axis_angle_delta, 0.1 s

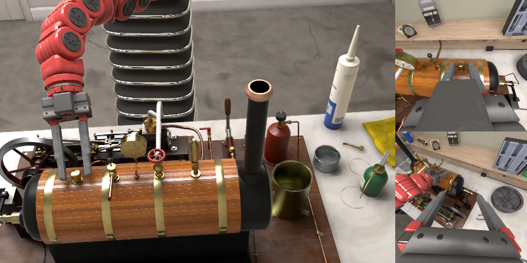R 748 -206 1316, 60 51 -62, 54 -83 -16, 80. L 876 29 1165, 83 21 -51, 24 -97 0, 32. Camera 1370 287 1782, -69 -5 -72, -5 100 -3

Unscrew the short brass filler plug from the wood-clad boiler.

right position: 0.1 0.0 -0.1
left position: 0.1 0.1 0.3; rotation: -0.01 -0.03 -1.00 18.0
